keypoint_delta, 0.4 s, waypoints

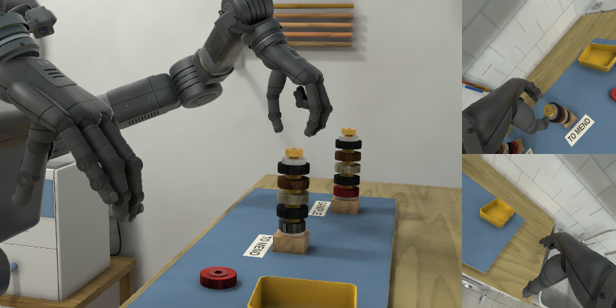R -147 150 576, 0 100 0, 96 0 -27, 96, tips 15 -12 123, 21 106 124, 4 106 125, -13 107 122, -28 104 102. L 108 137 1024, 0 100 0, -85 0 53, 44, tips 15 -18 124, 24 -77 125, 7 -76 125, -10 -40 66, -21 -39 60. Camera 1233, 0 18 98, 100 -1 0

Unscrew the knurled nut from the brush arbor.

R500500501501500499501500499 L502513502535500521462500479t500500500i500502501m500501500r500500499l500500500
